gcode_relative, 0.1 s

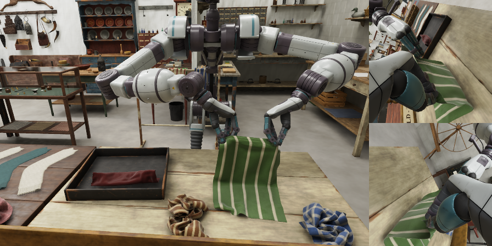R 609 63 990, 40 13 -91, -32 95 0, 0, tips 17 50 153, 26 63 155, 6 67 155. L 612 258 994, 43 -2 -90, 1 100 -2, 0, tips 20 -50 153, 31 -58 154, 6 -64 156. Base. Camera 1499 11 1402, -93 -11 -36, -11 99 -2

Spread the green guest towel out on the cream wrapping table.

T1 G91 G1 X-7.8 Y-0.1 Z-9.3
T2 G91 G1 X-7.6 Y-0.2 Z-9.2
